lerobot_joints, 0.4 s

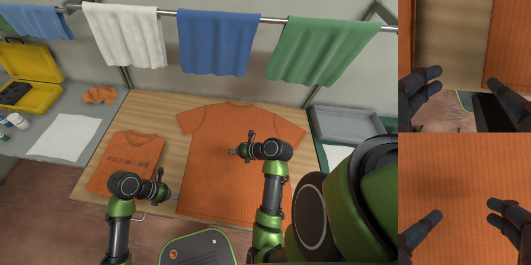R joints 27 -16 134 41 -95 91, 413 -304 903, 35 -15 -93, -40 -91 0, 59, tips 0 -39 145, 12 37 146, -12 37 146. L joints -18 -16 134 43 -107 98, 325 63 892, 16 -7 -99, -41 -91 0, 59, tips 0 38 146, 12 -37 146, -12 -37 146. Torso joints 615. Base. Head -15 55. Camera 101 -19 1610, 55 -15 -82, -26 -97 0
{"right_j1.pos": 26.7, "right_j2.pos": -16.3, "right_j3.pos": 133.6, "right_j4.pos": 41.4, "right_j5.pos": -95.5, "right_j6.pos": 91.4, "right_grip.pos": 47, "right_thumb_x.pos": 0.0, "right_thumb_y.pos": -38.6, "right_thumb_z.pos": 145.4, "right_index_x.pos": 11.5, "right_index_y.pos": 37.3, "right_index_z.pos": 146.2, "right_middle_x.pos": -11.5, "right_middle_y.pos": 37.3, "right_middle_z.pos": 146.2, "left_j1.pos": -17.9, "left_j2.pos": -16.5, "left_j3.pos": 134.3, "left_j4.pos": 43.1, "left_j5.pos": -107.2, "left_j6.pos": 97.6, "left_grip.pos": 46, "left_thumb_x.pos": 0.0, "left_thumb_y.pos": 38.4, "left_thumb_z.pos": 145.5, "left_index_x.pos": 11.5, "left_index_y.pos": -37.3, "left_index_z.pos": 146.5, "left_middle_x.pos": -11.5, "left_middle_y.pos": -37.3, "left_middle_z.pos": 146.5, "t1.pos": 614.6, "forward.pos": 0.0, "left.pos": 0.0, "turn_left.pos": 0.0, "pan.pos": -14.9, "tilt.pos": 54.9}

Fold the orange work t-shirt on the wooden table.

{"right_j1.pos": 26.7, "right_j2.pos": -15.8, "right_j3.pos": 134.6, "right_j4.pos": 41.5, "right_j5.pos": -96.6, "right_j6.pos": 92.3, "right_grip.pos": 47, "right_thumb_x.pos": 0.0, "right_thumb_y.pos": -39.2, "right_thumb_z.pos": 145.0, "right_index_x.pos": 11.5, "right_index_y.pos": 37.0, "right_index_z.pos": 146.4, "right_middle_x.pos": -11.5, "right_middle_y.pos": 37.0, "right_middle_z.pos": 146.4, "left_j1.pos": -17.9, "left_j2.pos": -16.0, "left_j3.pos": 135.3, "left_j4.pos": 43.4, "left_j5.pos": -108.3, "left_j6.pos": 98.7, "left_grip.pos": 47, "left_thumb_x.pos": 0.0, "left_thumb_y.pos": 38.5, "left_thumb_z.pos": 145.1, "left_index_x.pos": 11.5, "left_index_y.pos": -37.9, "left_index_z.pos": 146.5, "left_middle_x.pos": -11.5, "left_middle_y.pos": -37.9, "left_middle_z.pos": 146.5, "t1.pos": 587.3, "forward.pos": 0.0, "left.pos": -0.1, "turn_left.pos": 0.0, "pan.pos": -15.0, "tilt.pos": 54.9}
